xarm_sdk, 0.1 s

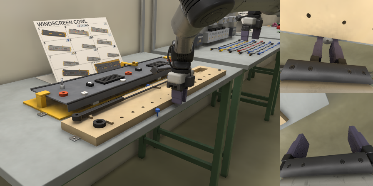R 430 -241 153, 0 0 -100, 0 -100 0, 94. L 267 436 2, 0 0 -100, 26 -97 0, 20. Base. Camera -349 1081 344, 75 -57 -34, -60 -80 2
right.set_servo_cartesian([430.2, -241.3, 152.8, 179.9, -0.1, 0.1])
right.set_gripper_position(850)
left.set_servo_cartesian([267.4, 436.2, 2.2, 179.8, 0.1, 15.0])
left.set_gripper_position(178)
base.move(0.0, 0.0, 0.0)

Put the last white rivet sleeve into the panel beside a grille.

left.set_servo_cartesian([268.8, 436.4, 29.2, 179.8, 0.0, 15.0])
left.set_gripper_position(0)
